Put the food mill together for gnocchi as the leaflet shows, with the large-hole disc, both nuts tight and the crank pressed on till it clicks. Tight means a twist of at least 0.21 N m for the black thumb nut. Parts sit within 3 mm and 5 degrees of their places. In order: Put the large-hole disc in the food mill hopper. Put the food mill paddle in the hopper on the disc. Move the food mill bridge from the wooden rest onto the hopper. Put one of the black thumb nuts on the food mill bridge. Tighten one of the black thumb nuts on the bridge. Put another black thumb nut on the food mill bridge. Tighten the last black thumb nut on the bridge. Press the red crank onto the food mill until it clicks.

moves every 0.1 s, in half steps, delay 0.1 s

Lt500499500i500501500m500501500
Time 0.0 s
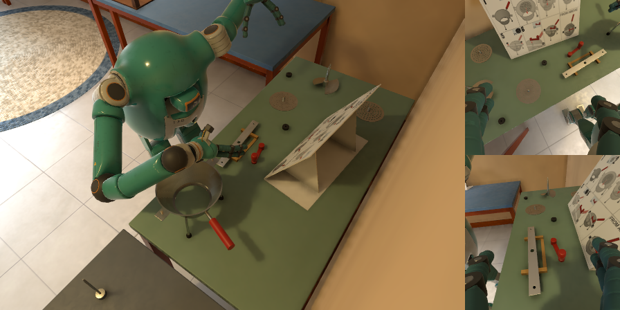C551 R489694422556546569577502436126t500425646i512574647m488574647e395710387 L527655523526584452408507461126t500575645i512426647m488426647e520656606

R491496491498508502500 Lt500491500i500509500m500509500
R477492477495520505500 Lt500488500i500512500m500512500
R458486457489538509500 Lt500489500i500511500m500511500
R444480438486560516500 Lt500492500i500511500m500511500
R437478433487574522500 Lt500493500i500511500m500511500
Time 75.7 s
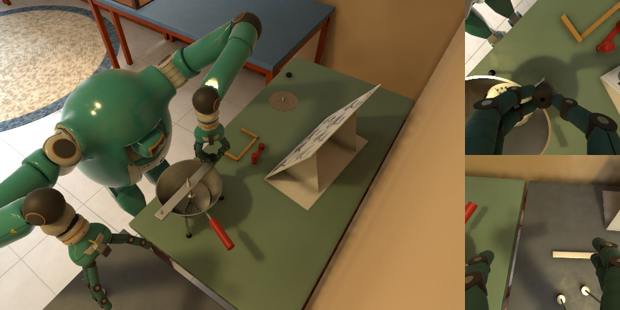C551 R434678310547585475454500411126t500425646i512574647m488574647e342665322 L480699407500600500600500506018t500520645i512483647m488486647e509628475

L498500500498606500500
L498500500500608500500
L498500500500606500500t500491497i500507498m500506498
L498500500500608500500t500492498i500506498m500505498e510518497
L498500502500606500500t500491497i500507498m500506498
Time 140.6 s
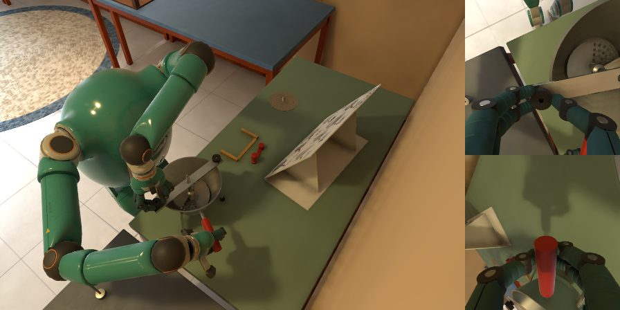C551 R484707340538579548427557463008t500489645i512511647m488518647e392688321 L441699366500600500588500548020t500519645i512482646m488482646e474624432

L500500498498604500500e519524492
L500500498500606500500
L498500500500606500500
L498500500498606500500
L500500500498606500500
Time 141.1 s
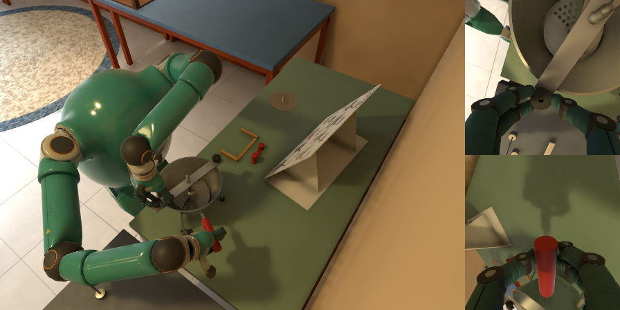C551 R484707340538579548427557463008t500489645i512511647m488518647e393689321 L441699366500600500592500462019t500519645i512482646m488483646e480631430

L500500500498606500500
L500500500498604498500
L500500500498604498500
L500500500500604500500e505516493
L500500500500604500500
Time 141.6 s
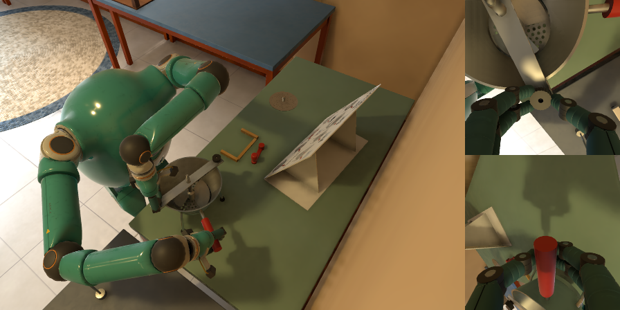C551 R484707340538579548427557463008t500489645i512511647m488518646e393689321 L440699366500600500530500404019t500518645i512482646m488482646e484638427

L502500500498604500500
L502502500498606500500t500491497i500507498
L502502502498606500500
L502500502498604500500
L502500502498604500500
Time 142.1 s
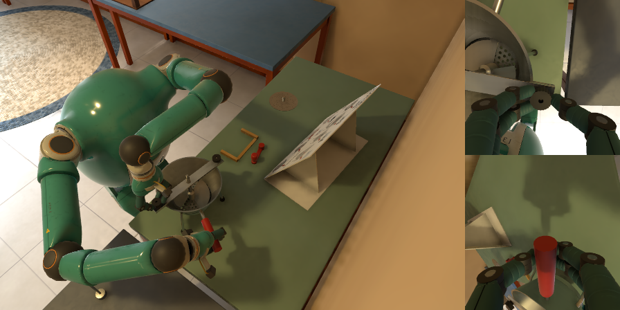C551 R484707340538579548427557463008t500489645i512510646m488518646e393688321 L440699366500600500431500428019t500519645i512482646m488482646e486644426

L502500502498604498500
L502500502498606498500
L504502501500606500500
L504502501500604500500
L504500501498604500500e506512499
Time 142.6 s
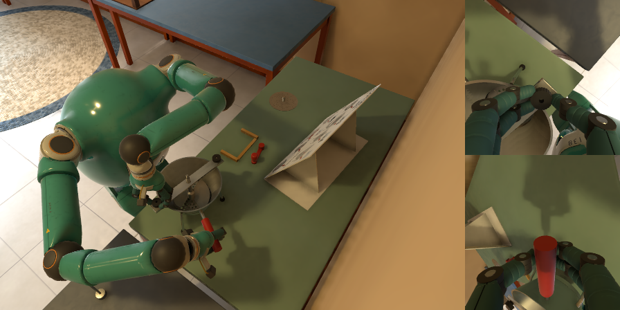C551 R484707340538579548427557463008t500489645i512510646m488518646e393688321 L440699366500600500400500507019t500519645i512482646m488483646e487649424

L504500501498604500500
L504500501500606500500
L504502501500604500500
L504502500498604500500t500492497i500504499m500503499
L504502500498604498500t500497499i500501499m500501499
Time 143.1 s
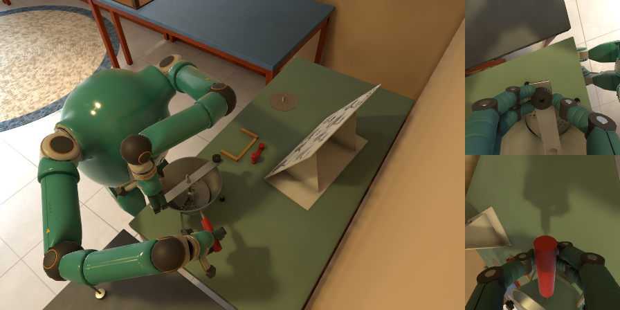C551 R484707340538579548427557463008t500489645i512510646m488518646e393688321 L440699367500600500458500591019t500519645i512483646m488484646e488654423

L504502501500598498500t500501500i500499500m500499500
L502500502500562500500t500503500i500499500m500497500
L500498502500518500500t500504500i500498500m500496500
L498496502500492500500t500505500i500498499m500495500
Rt500502499 L498494500500474500500t500506500i500495500m500493501
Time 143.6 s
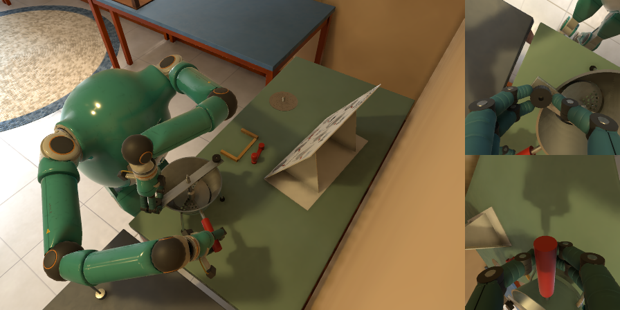C551 R484707340538579548427557463008t500489645i512510646m488518646e393689321 L441699367500600500521500598024t500521645i512479646m488482645e489656422

L498496500500440500500i500495500m500494501
L498498500502408500500
L498500500502392500500i500499500e497480504
L498500500500388500500
L498498500500388500500m500499500
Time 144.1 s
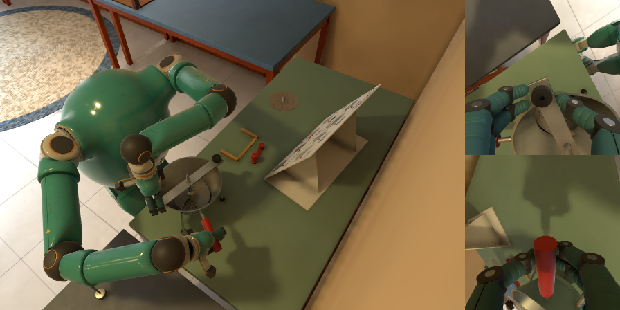C551 R484707340538579548427557463008t500489645i512510646m488518646e393688321 L440698367500600500470500595036t500527645i512474646m488475646e488653423

L498500500502388500500
L498500498502388500500
L498498498500388500500
L498498498500388500500
L500500498500388500500e495476507
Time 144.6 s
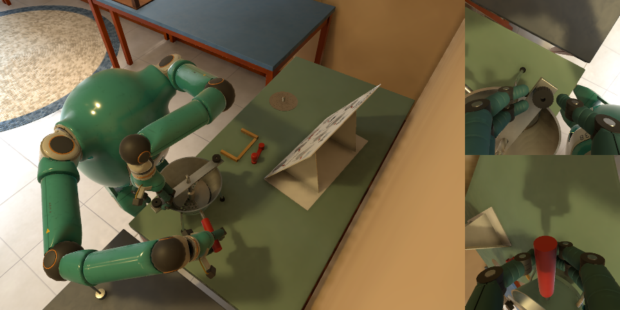C551 R484707340538579548427557463008t500489645i512510646m488518646e393688321 L440698366500600500403500523037t500527645i512474646m488474646e487649424

L500500500502388500500
L500498500502388500500
L500498498500388500500
L500500500500388500500
L500500500502388500500
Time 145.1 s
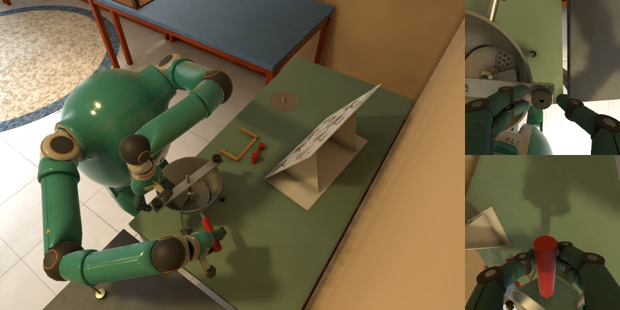C551 R484707340538579548427557463008t500489645i512510646m488518646e393688321 L440698366500600500438500421037t500527645i512474646m488474646e486643426

L500498500502390500500e489472509
L500500500500388500500
L500500502500388500500
L500500502502390500500
L500498500502390500500
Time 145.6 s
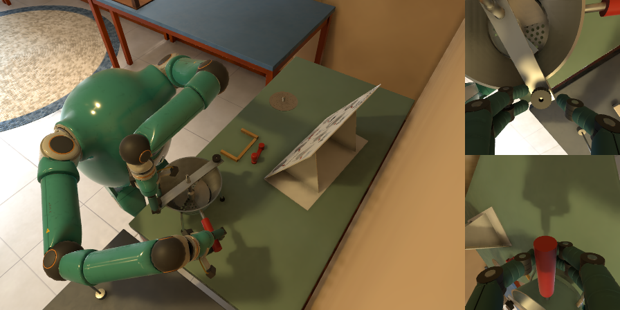C551 R484707340538579548427557463008t500489645i512510646m488518646e393688321 L441698366500600500536499407037t500527645i512474646m488474646e483636428

L500500500502388500500
L500500502500388500500t500497500i500503500m500503500e481468512
L500498502500388500500i500501500m500502500
L498498502502388500500i500502500m500502500
L498500502502388502500t500497500i500502500m500502500
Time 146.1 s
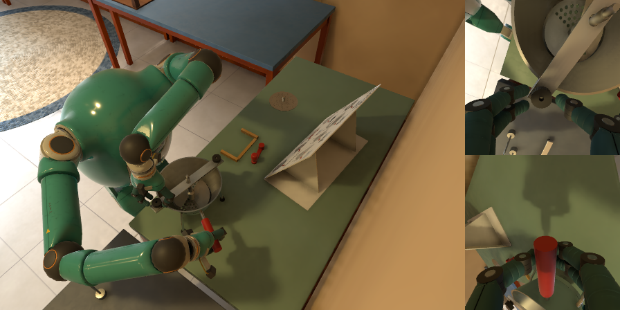C551 R484707340538579548427557463008t500489645i512510646m488518646e393689321 L441698366500600500599500483033t500525645i512475646m488476646e478628431

L498500502500394500500t500494498i500505499m500505499
L498502502500422500500t500499500i500500501m500500501
L498504500500456500500t500497500i500502500m500502500
L500502500500478500500t500494499i500504499m500504499
L500500500500490500500t500490497i500508498m500508498
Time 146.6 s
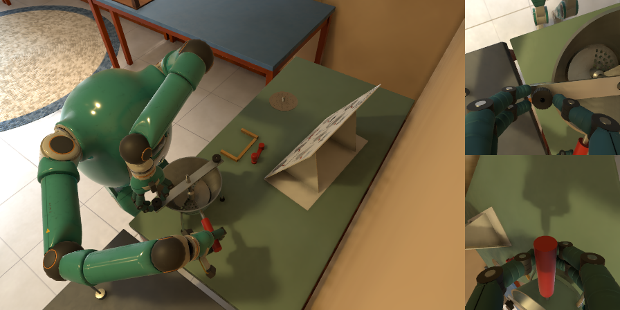C551 R484707340538579548427557463008t500489645i512510646m488518646e393688321 L441698367500600500583500556027t500522645i512477646m488478646e473623432

L498498502500496500500
L498498500500498500500t500491497i500506499m500506499
hold
Lt500491497
Lt500490497i500506499
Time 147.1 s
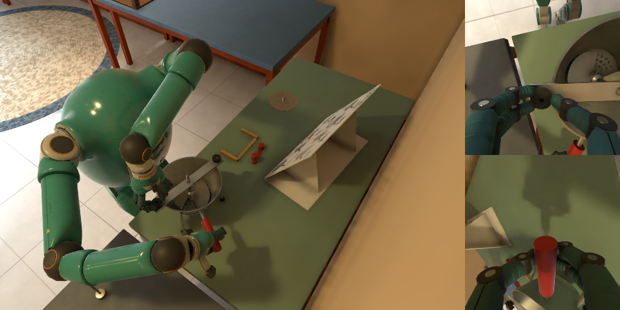C551 R484707340538579548427557463008t500489645i512510646m488518646e393688321 L441698367500600500578500563019t500519645i512482646m488483646e473623432

hold
L498500500500506500500
L498500500500544500500i500506498
L500498500500584500500
L500498500498604500500
L500500498498608500500
L500500498500610500500e519526492
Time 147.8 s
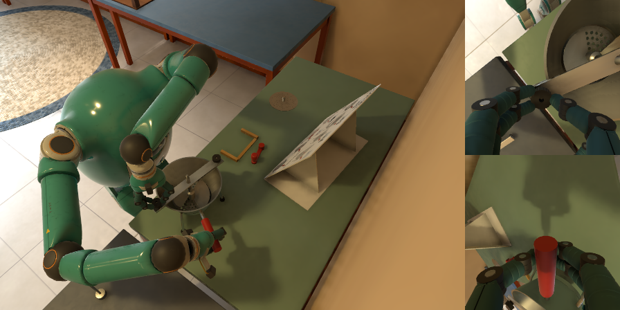C551 R484707340538579548427557463008t500489645i512510646m488518646e393688321 L441698366500600500599500517018t500518645i512482646m488483646e477627431

L500500500500610500500
L498500500498610500500
L500500500498608500500
L500500500498608500500
L500500500498608498500
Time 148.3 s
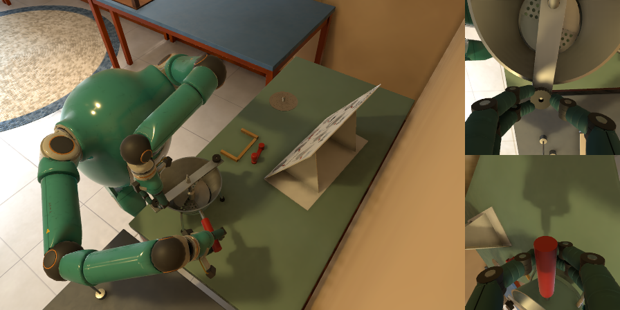C551 R484707340538579548427557463008t500489645i512510646m488518646e393688321 L441698366500600500574500433018t500518645i512482646m488483646e482634429

L500500500498608498500
L500500500500608500500
L500500502500608500500e507520493
L500500502498608500500
L502500502498608500500
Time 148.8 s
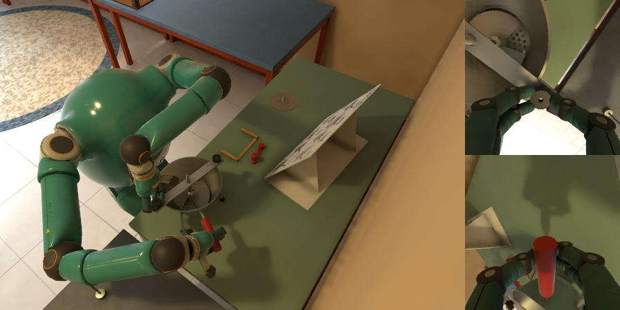C551 R484707340538579548427557463008t500489645i512510646m488518646e393688321 L440698366500600500474500403018t500518645i512482646m488483646e485641427

L502502502498608500500
L502502502498608498500
L502502502498610498500
L504502501500608500500e503518494
L504500501500608500500
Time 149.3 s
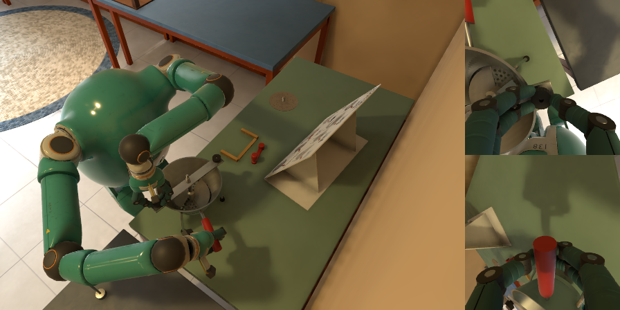C551 R484707340538579548427557463008t500489645i512510646m488517646e393689321 L440698366500600499408500460018t500518645i512483646m488483646e487647425

L504500501498608500500
L504502501498608500500
L504502501500608500500
L504500501500608498500
L506502501498608498500
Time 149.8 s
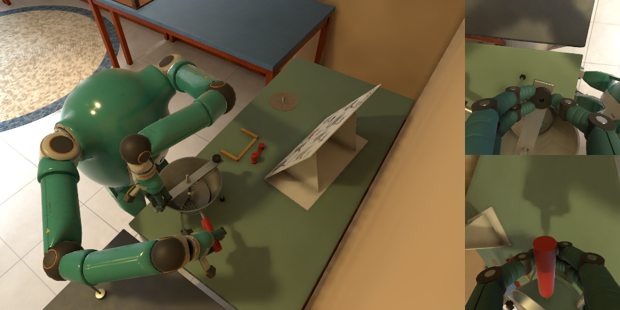C551 R484707340538579548427557463008t500489645i512510646m488517646e393688321 L440698367500600500417500556018t500518645i512483646m488484646e488652423

L506502501498608500500t500493498i500504499m500503499e504512498
L506502501500608500500t500498500i500501500m500501500
L506502499500602500500t500501500i500499500m500499500
L504500500500564500500t500502500i500498500m500498500
L502500502500518500500t500503500i500498500m500496500
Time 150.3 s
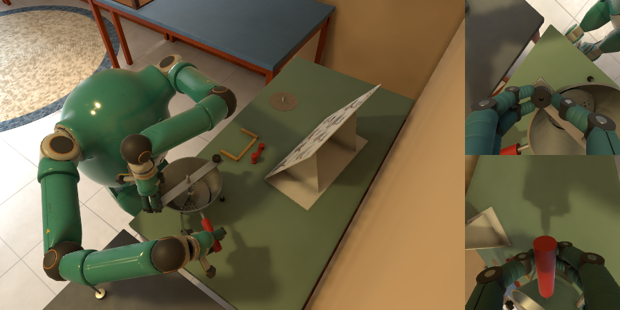C551 R484707340538579548427557463008t500489645i512510646m488517646e393688321 L440699367500600500510500599020t500519645i512481646m488484646e488656422

L498496502500490500500t500504500i500497500m500495500
L498494500500474500500t500506500i500494500m500493501
L498496500500442500500t500505500i500493500m500494501
L498498500500408500500i500496500
L498498500502392500500t500502500i500499500m500497500
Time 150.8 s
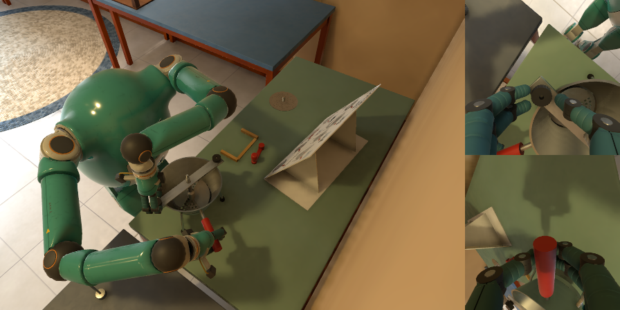C551 R484707340538579548427557463008t500489645i512510646m488517646e393688321 L440698367500600500497500600033t500526645i512475646m488476646e488655423

L498500500502388500500
L498500500502388500500e497476506
L498500500500388500500
L498498500500388500500
L500500500502388500500
